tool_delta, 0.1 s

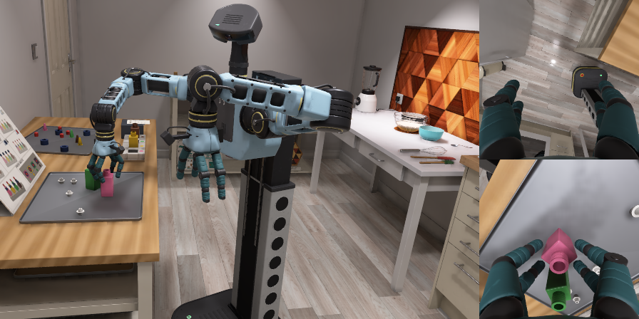R -423 564 1335, 0 100 0, -58 0 -82, 45, tips 19 -31 131, 19 31 131, -19 31 131, -19 -31 131. L -62 359 840, 0 100 0, -52 0 85, 112, tips 19 66 131, 19 -66 131, -19 -66 131, -19 66 131. Base. Camera 1482, 2 33 94, 100 -7 0

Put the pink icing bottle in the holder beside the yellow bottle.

R501500502500500500501i500500500m500500500r500500500 L500500500500500500500
